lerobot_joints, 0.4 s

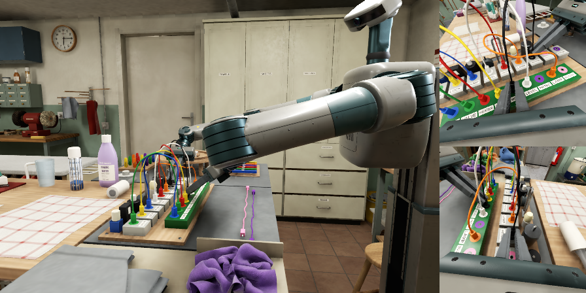R joints 75 32 -87 56 -46 61 -81, 771 -138 69, 6 78 -63, 100 -7 0, 12. L joints 78 22 -103 117 -161 78 94, 656 -7 69, 76 -19 -63, -24 -97 0, 12. Torso joints 732. Base. Camera 405 964 387, 14 -98 -16, -99 -15 0
{"right_j1.pos": 75.3, "right_j2.pos": 32.4, "right_j3.pos": -86.9, "right_j4.pos": 55.8, "right_j5.pos": -46.0, "right_j6.pos": 61.4, "right_j7.pos": -81.2, "right_grip.pos": 9, "left_j1.pos": 77.8, "left_j2.pos": 22.3, "left_j3.pos": -103.1, "left_j4.pos": 116.6, "left_j5.pos": -160.9, "left_j6.pos": 78.4, "left_j7.pos": 94.1, "left_grip.pos": 9, "t1.pos": 731.5, "forward.pos": 0.0, "left.pos": 0.0, "turn_left.pos": 0.0}

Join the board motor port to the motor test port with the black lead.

{"right_j1.pos": 74.4, "right_j2.pos": 30.9, "right_j3.pos": -87.5, "right_j4.pos": 53.3, "right_j5.pos": -47.0, "right_j6.pos": 61.5, "right_j7.pos": -82.2, "right_grip.pos": 0, "left_j1.pos": 76.7, "left_j2.pos": 22.0, "left_j3.pos": -103.8, "left_j4.pos": 114.3, "left_j5.pos": -160.3, "left_j6.pos": 76.2, "left_j7.pos": 93.7, "left_grip.pos": 0, "t1.pos": 730.2, "forward.pos": -0.1, "left.pos": 0.0, "turn_left.pos": 0.0}
